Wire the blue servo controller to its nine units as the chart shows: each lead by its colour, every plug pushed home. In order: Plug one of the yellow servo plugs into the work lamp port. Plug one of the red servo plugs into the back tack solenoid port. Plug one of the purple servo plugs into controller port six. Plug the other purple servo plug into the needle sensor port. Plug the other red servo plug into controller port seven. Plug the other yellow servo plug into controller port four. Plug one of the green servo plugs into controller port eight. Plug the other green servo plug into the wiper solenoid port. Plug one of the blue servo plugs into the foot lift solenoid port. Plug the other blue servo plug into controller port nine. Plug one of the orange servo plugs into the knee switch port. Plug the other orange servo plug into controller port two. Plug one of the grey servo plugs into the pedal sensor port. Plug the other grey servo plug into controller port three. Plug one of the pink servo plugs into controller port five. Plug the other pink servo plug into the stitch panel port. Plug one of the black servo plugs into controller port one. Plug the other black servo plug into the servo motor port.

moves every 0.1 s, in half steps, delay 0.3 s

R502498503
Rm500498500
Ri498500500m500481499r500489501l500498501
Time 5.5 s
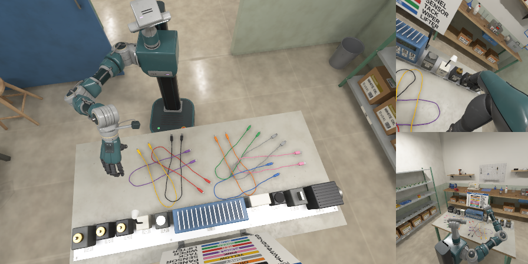C567 R421711309500600500497500400096t515488623i521606624m504606625r487607622l472604602e366704378

Ri496500500m500456485r500458494l502476507
Ri495500500m502445462r502437467l506446496
Rm502460457r503451448l507440468
Ri498500500m502484470l505463455
Rm501496488l501490466
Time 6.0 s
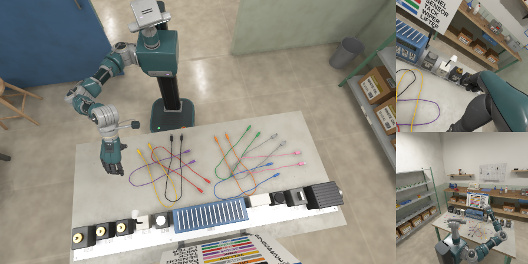C567 R421711309500600501497501400091t515488623i519605624m504583622r487589622l472597606e366704378

Rm500499494l500500486
Rm500500495r500500495l500501494
R501498502
R501490502e500492500
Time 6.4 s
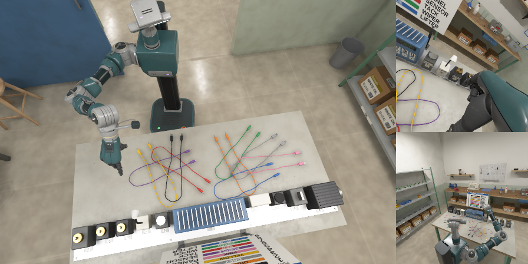C567 R421711309500600500497500400072t515488623i515605624m506544579r490540571l479538566e366704378

R504478502e500480500
R504468502e500470500
R502460503e502464499
R501452502e502458499
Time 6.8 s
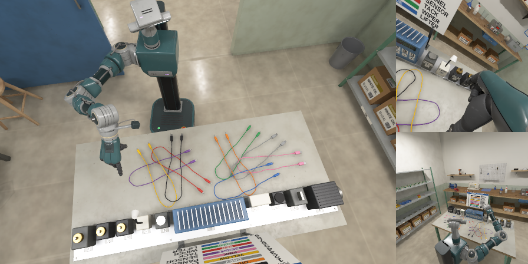C567 R421710309500600501497501400072t515488623i515606624m506544574r490540566l479539560e366703378

R502444503e504450499
R502452503e503456498
R502454503e502458499
R504456502e500458500
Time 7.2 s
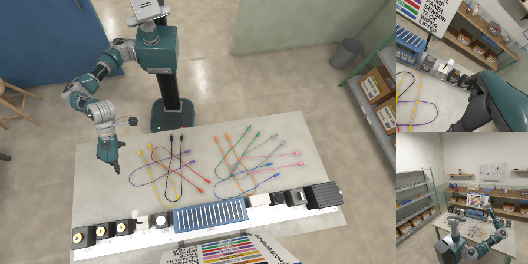C567 R421702309500600501497501400072t515488623i515606624m506544574r490540566l479539560e366696378

R504458502e500458500
R502458503e500460500
R501458502e500462500
R501458502e500462500
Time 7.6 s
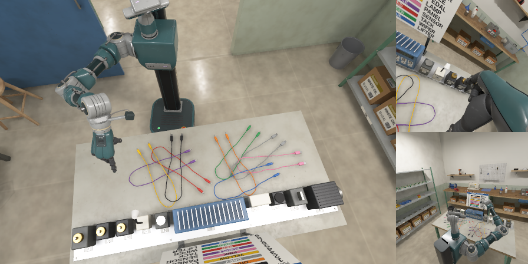C567 R421692309500600501497501400072t515488623i515606624m506544574r490540566l479539560e367686378

R502460503e500462500
R502464503e500464500
R502468503e500468500
R502468503e502470499
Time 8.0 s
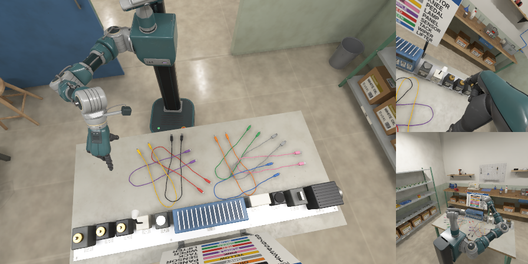C567 R421684309500600501497501400072t515488623i515606624m506544574r490540566l479539560e367677378

R502468503e500470497
R504458502e502462499
R504458502e502460499
R502458503e502460499
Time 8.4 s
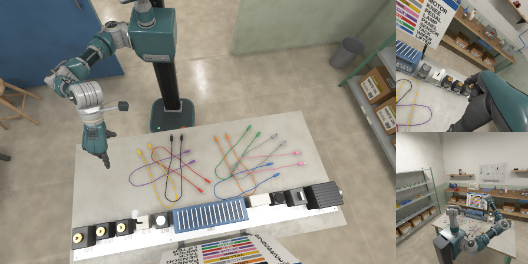C567 R421677309500600501497501400072t515488623i515606624m506544574r490540566l479539560e367670378

R502460503e500462500
R502460503e500462500
R502462503e502464499
R502462503e500466500
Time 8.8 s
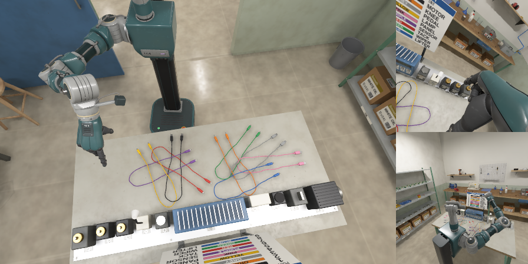C567 R421668309500600501497501400072t515488623i515606624m506544574r490540566l479539560e367662378

R504464502e502466499
R504464502e500466500
R502464503e500466500
R502468503e499468498
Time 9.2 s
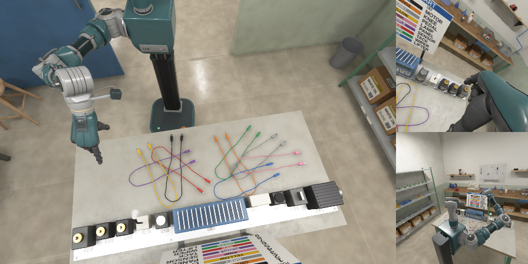C567 R421660309500600501497501400072t515488623i515606624m506544574r490540566l479539560e367654378

R502476503e497472500
R502486503
R501496502
hold
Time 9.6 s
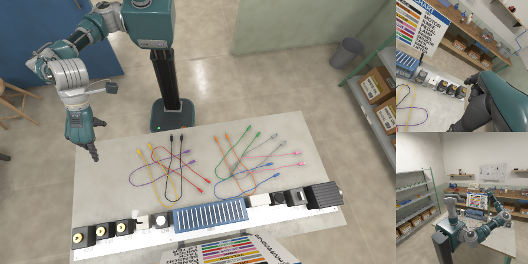C567 R421653309500600501497501400072t515488623i515606624m506544574r490540566l479539560e367647378

R504498502
hold
hold
B501498504
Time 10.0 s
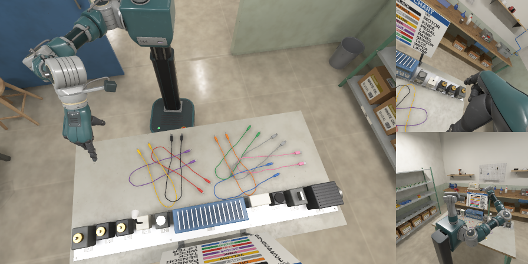C567 R421652309500600501497501400072t515488623i515606624m506544574r490540566l479539560e366645378

B505493513
B510486527
B516479540
B521473552
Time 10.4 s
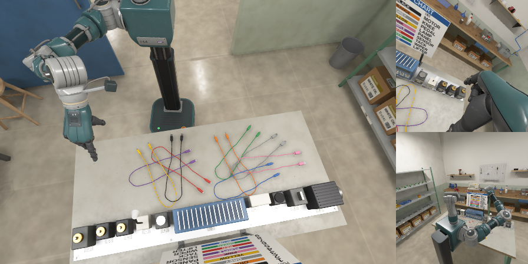C567 R422652309500600500497500400072t515488623i515606624m506544574r490540566l479539560e366645378

B525469562
B528465570
B530463576
B532461579
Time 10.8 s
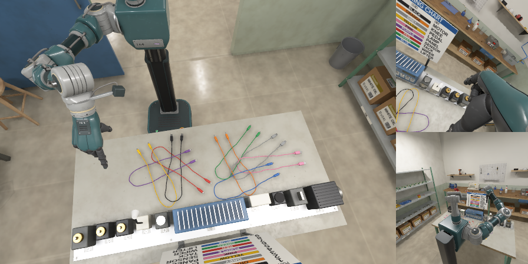C567 R431652302500600500507500400072t515488623i515606624m506544574r490540566l479539560e368645365

B532461579
B531462576
B529465572
B526468565
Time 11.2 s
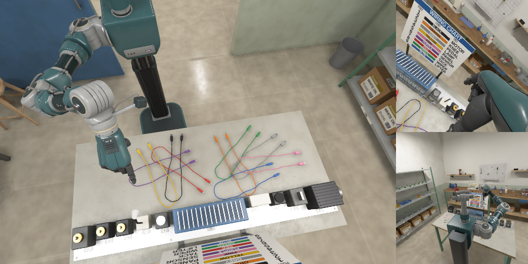C567 R451652291500600500528501404072t515488623i515606624m506544574r490540566l479539560e377645339

B522472556
B517477545
B512484533
B507491519
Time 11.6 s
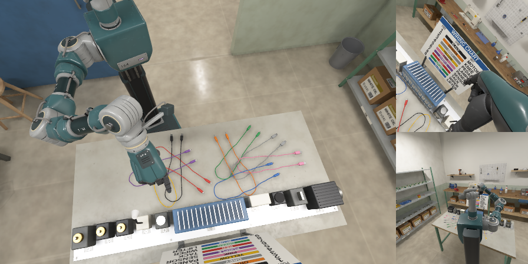C567 R474652284500600500548501412072t515488623i515606624m506544574r490540566l479539560e391645316

hold
hold
hold
hold
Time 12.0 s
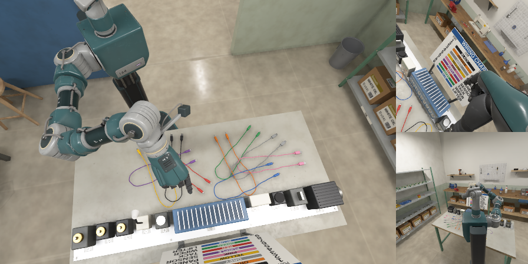C567 R485652282500600500557501418072t515488623i515606624m506544574r490540566l479539560e399645306

hold
hold
hold
hold
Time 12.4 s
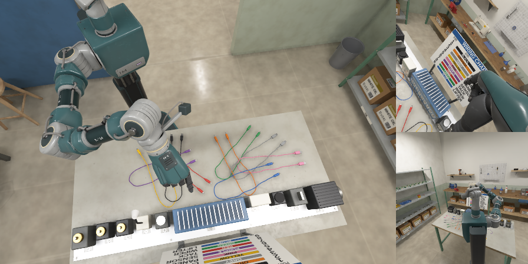C567 R485652283500600500557500418072t515488623i515606624m506544574r490540566l479539560e399645306

R492516513504494502500t500502500i500499500
R483538525510486503500t500507502i500493502
R471564534515476506500t500512501i500488501
R465578543517470510500t500513500i500485497
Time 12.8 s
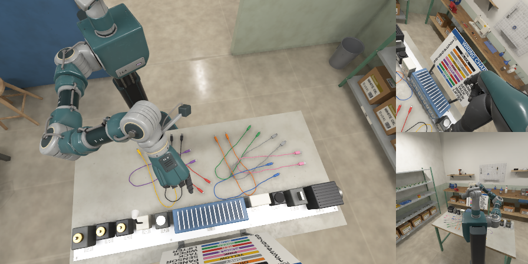C567 R485652283500600500557501418072t515488623i515606624m506544574r490540566l479539560e399645306

R459594553520466513500t500511496i500488494
R457604559520462513500t500509491i500489486
R454610562517460512500t501512484i501489486e444564499
R451610561514460512500t501510486i501490490e442560503
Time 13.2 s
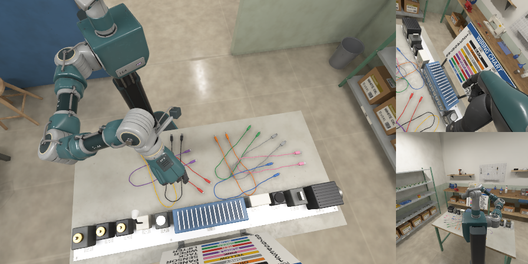C567 R479664289495599509568510428053t515500625i515592625m506544574r490540566l479539560e393654304

R451610561511460512500t500511491i501490496e448556507
R453610560510460510500t500511497
R454610562509460508500t501506499i501495500
R452610563508460504500t500502500i500496500
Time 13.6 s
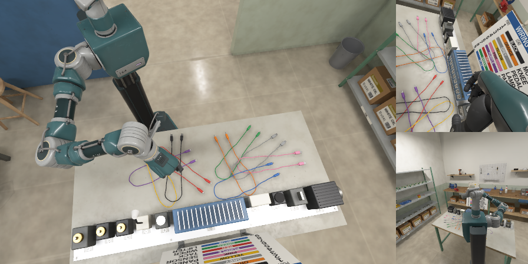C567 R469686301482597517584524451031t517515610i516576609m506544574r490540566l479539560e382667304

R451610561509462498500i500497500
R451610561508462494500
R453610560510462490500t501504500
R453610560513462488500t501502499i501497499l500500499
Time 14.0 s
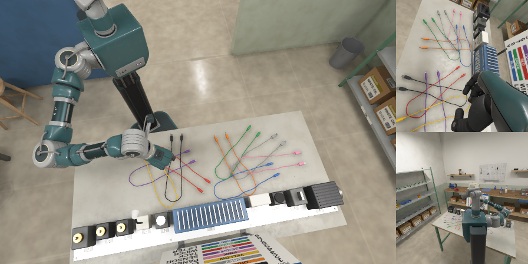C567 R459709314472594516592532479018t517523607i517568608m506544574r490540566l479539560e371678306

R453610560515462486500t501506497i501493497m500500498r500500498l500500498
R451610561516464485500t500500499i500499500m500500501r500501500l501500500e442528536
R453610560521464485500t500501501i499503501m500500501
R453606555526464485500r500500501l500500501
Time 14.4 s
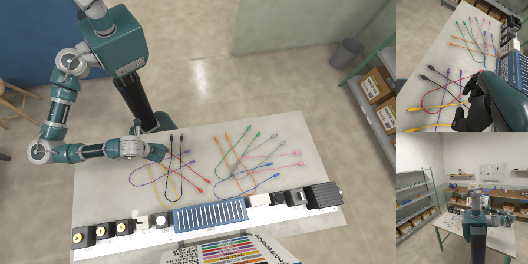C567 R448732326473595516596526507015t517526607i517566608m506544574r490540566l479539560e357689313

R458598551528468487500t500500501
R465586543524472489500
R475574533518478491500
R483562525512484493500
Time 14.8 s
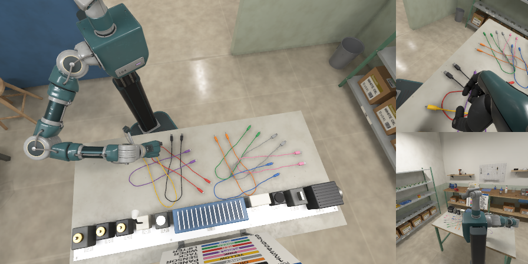C567 R438755338478595524593513536013t517527606i517566608m506544574r490540566l479539560e347696320

R491546514
R498532507503498500500
R501516502
hold
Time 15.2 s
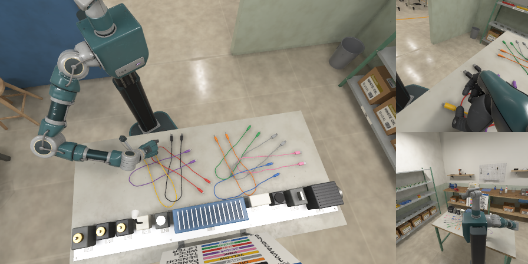C567 R433771345479592534586500551013t517527607i517567608m506544574r490540566l479539560e347703325

hold
hold
R500500503
hold
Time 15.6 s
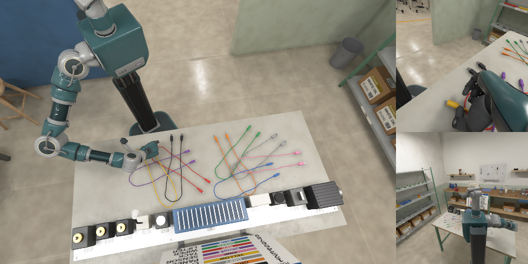C567 R432776346479591535585500552013t517527607i517567608m506544574r490540566l478539560e348705326

R501500504
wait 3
R501500504
R499504506
R498508507499498498500
R496510508
R497508510
R499508508
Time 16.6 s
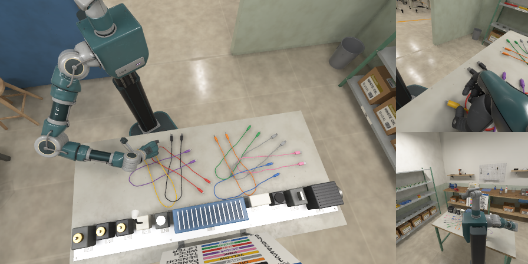C567 R432776347479591535585500552013t517527607i517567608m506544574r490540566l478539560e348705326

R499508506
R498510507
R498508507
R499508508498498501500
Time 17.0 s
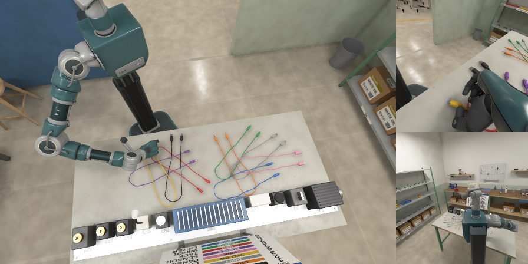C567 R431778348479591535585499553013t517527607i517567608m506544574r490540566l478539560e348706327

R498508507
R498508507
R498508507
R499508506
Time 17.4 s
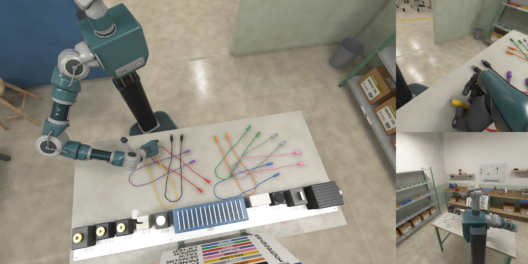C567 R431780349478592534585500553013t517527607i517567608m506544574r490540566l478539560e348706327

R501508504
R501508502
R501508502
R501508502
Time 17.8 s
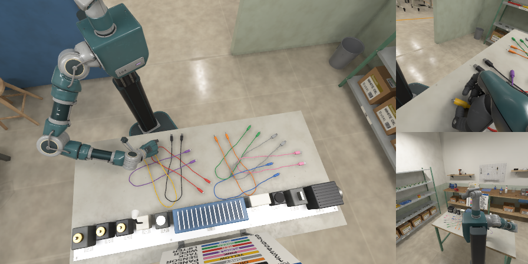C567 R430782349478592534584500553013t517527607i517567608m506544574r490540566l478539560e348707328

R500508503
R500508503
R501506502
R501506502
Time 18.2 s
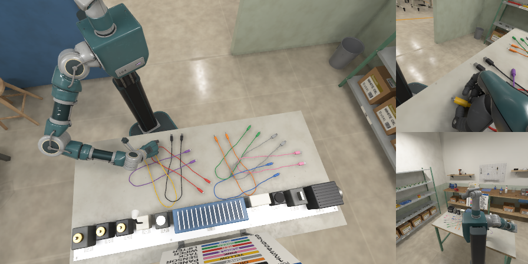C567 R431784349478592534585500553013t517527607i517567608m506544574r490540566l478539560e349708328

R501508502
R500508503
R500500503
hold
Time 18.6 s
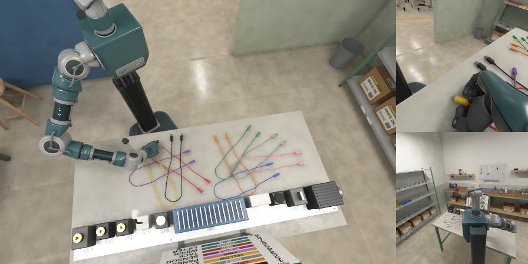C567 R430785349478592534584500554013t517527607i517567608m506544574r490540566l478539560e349709328

hold
hold
hold
hold
Rt500502500i500498500
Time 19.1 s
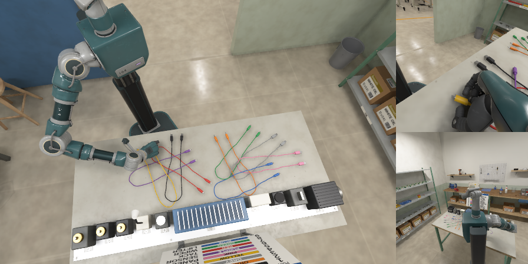C567 R430786349478592534584500554013t517527606i517567608m506544574r490540566l478539560e349709328

Rt500505500i501495500
hold
Ri501495500
Ri500495500
Rt500501500i500495500
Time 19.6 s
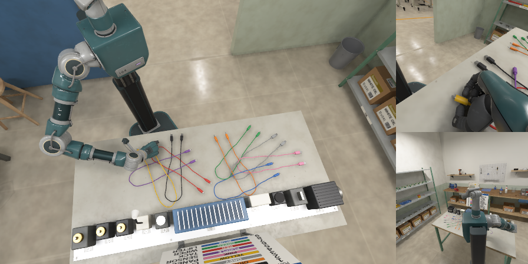C567 R430786349478592534584500554009t518530606i518564608m506544574r490540566l478539560e349709328

Rt500502500i501495500
Rt500503500i501495500
Rt500501499i500499499
Rt500505497i500496496m500500498r500500498l500500498
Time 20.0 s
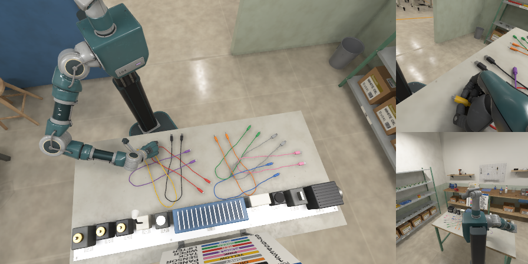C567 R430786349478592534585500553004t518532606i518558608m506544574r490540566l478539560e349709328

Rt501509495i502492494m500500497r500500497l501500497
Rt501507496i502493496m500500497r500500497
Rt500502499i500497499m500500497r500500497l501501497
Rm500500497r500500497
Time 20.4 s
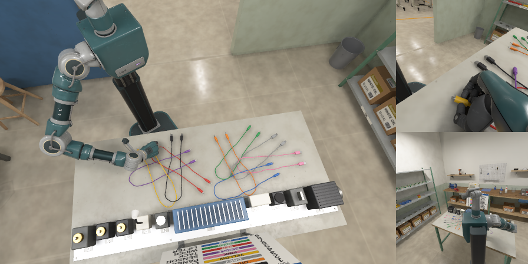C567 R430786349478592534584500553002t518534606i519557607m506544573r490540565l478539559e349709328

R502500503m500500497r500500497l500500498
Rm500500497r500500497l500500498
hold
Ri501496498m500500497r500501497l500501498
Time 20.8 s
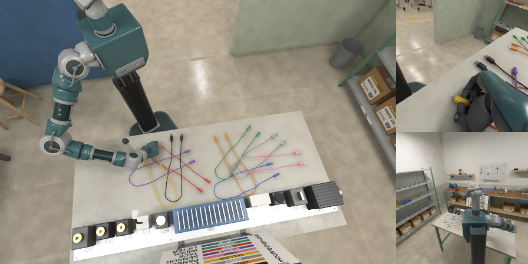C567 R430786349478592534584500553001t518534606i518557608m506544569r490540561l479540555e349709328

hold
Rm500500497l500501498
Rm500501498r499501499
R500500503
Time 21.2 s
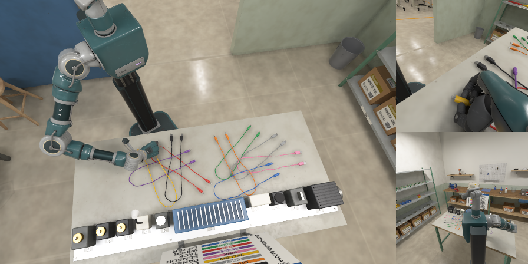C567 R431786349478592534584500553001t518534606i519557607m506544566r491540558l479540553e349709328

hold
Rr500502499l500501500
hold
hold
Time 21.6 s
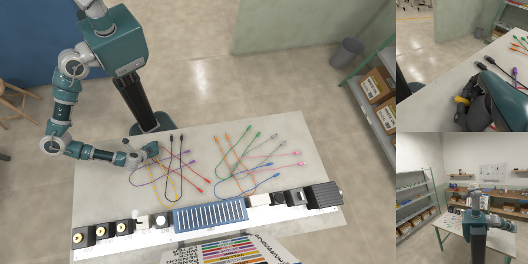C567 R431786349478592534585500553002t518534606i519557607m506545563r490541557l478541551e349709328

hold
R500496503
R501488502
R503470500
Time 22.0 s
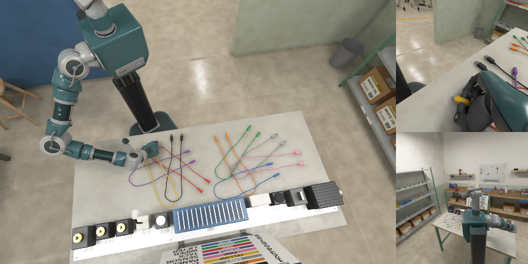C567 R430786349478592534584500553002t518534606i519557607m506545563r490543556l478542551e349709328

R504450495504502502500
R511426482509506506500
R522410469517510510500
R529398459521512512500t501503499
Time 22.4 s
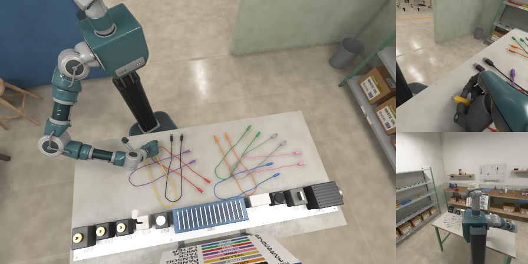C567 R431782349478592534585500553002t518534606i519557607m506545563r490543556l478542551e349708328

R531394455524512512500t501504498i501494497
R533390451524512512500t501503499i501496498m500500499
R533390451527514513500t500504498i501495497e532472469
R531390452527514513500t500505497i501494496
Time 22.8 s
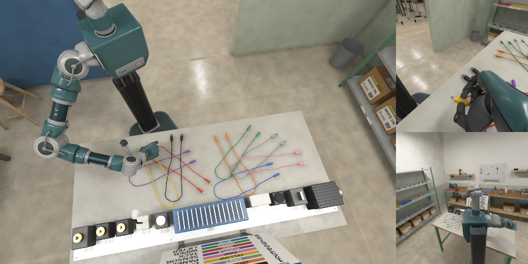C567 R435762342475585546588500547002t518534606i519557607m506545563r490543556l478542551e350703324

R531392452526514511500t500506497i501493496
R533392453526514511500t500505498i501494497
R533390453527514510500t500504498i500495497
R530390453526514508500t500502499i500496498
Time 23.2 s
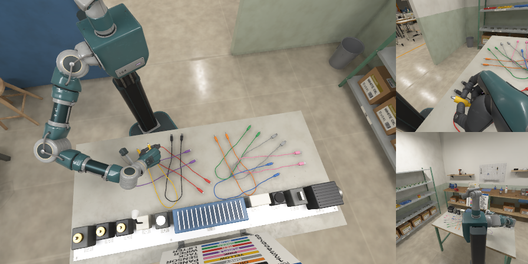C567 R442739332474573564592500538002t518534606i519557607m506545562r490543556l478542551e356698318

R530390453526514508500e538468477
R528390454526514508500e536466478
R528390457526516505500e533468481
R523388461525520504500t500503498e521470485
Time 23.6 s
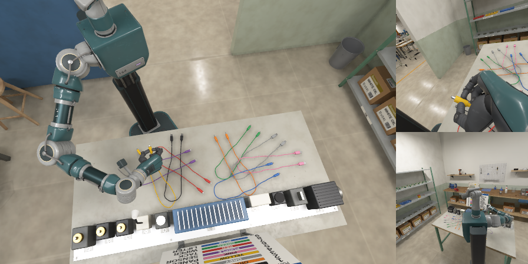C567 R448716322477558578596500528002t518534606i518557607m506545562r490543556l478542551e363693313

R518384467522524503500t500502498e506470488
R505380479517532502500e472466493
R493378490511542502500e440462500
R485376496507548500500t500503499e423458507
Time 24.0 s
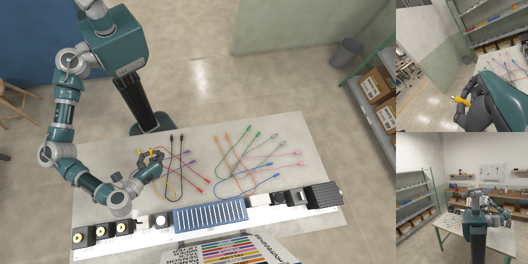C567 R454692313486541590599500516002t518534606i518557608m506545562r490543556l478542551e369686309

R482376499507548500500e424456512
R483376500506548498500t500504498i501495497e425452516
R486376501506550498500t500502499i501496498
R486376501506550498500t500503498
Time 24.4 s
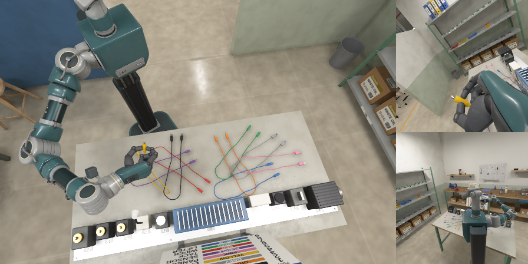C567 R453667310513534593599500486002t518534606i518557608m506545562r490543556l478542551e359678309

R484376502506550495500
R482376503506550495500t500502499
R482376503505550496500
R482374503505548496500
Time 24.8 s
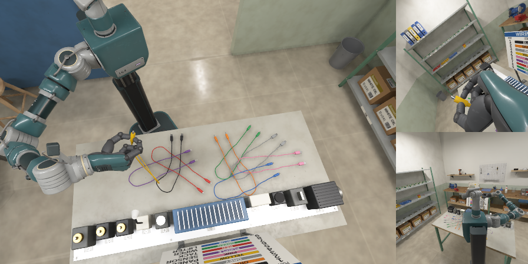C567 R451641309545530584588500452002t518534606i519557608m506545562r490543556l478542551e345668312

R484374505505548496500e484440512
R484376505504550495500
R484376505504550495500
R482378503504550495500
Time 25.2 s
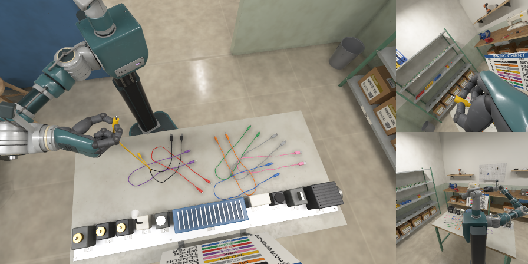C567 R448615307572526564566500425002t518534606i519557608m506545562r490543556l478542551e337657316

R485376504504550495500t500503498i501495497
R487378502502550493500t500504498i501494497
R488386504501546494500t500506497i501493496e541418505
R488400504502540496500i501492495e536422511
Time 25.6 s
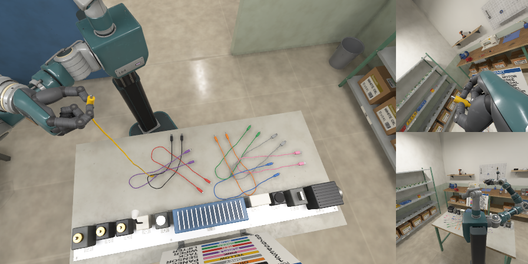C567 R445589306591523534535500406002t518534606i519557608m506545562r490543556l478542551e339644316

R489416506502534496500t500508496i501491495
R494436505500528497500t500507496i501492495
R497454502499520498500t500508496i502491495
R500474503499512498500t500507496i501492495
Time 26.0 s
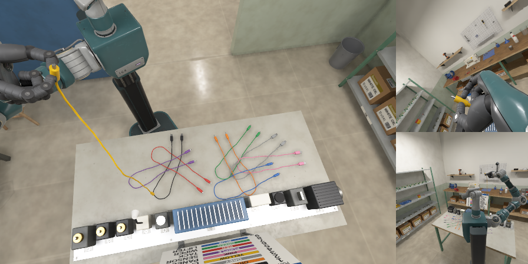C567 R443566305598519505505500400002t518534606i518557608m506545562r490543556l478542551e347627317

Rt500503498i501495497
Rt500502499i501496498
hold
hold
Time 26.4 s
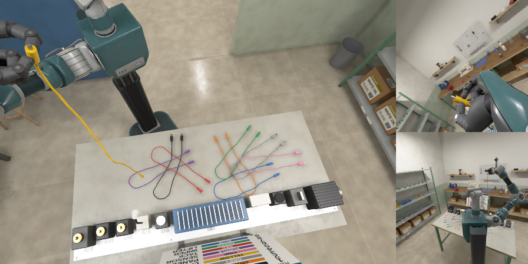C567 R442558304598517493493500400002t518534606i518557608m506545562r490543556l478542551e352619319

hold
hold
R502498506
R502498506
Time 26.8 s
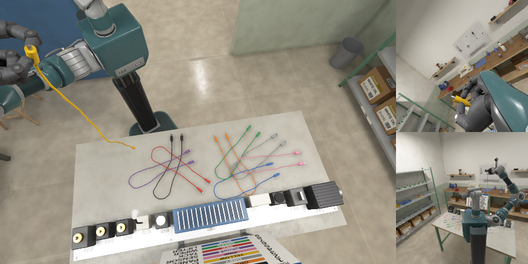C567 R442558304598517492492500400002t518534606i519557608m506545562r490543556l478542551e352618319

hold
hold
hold
B501503496
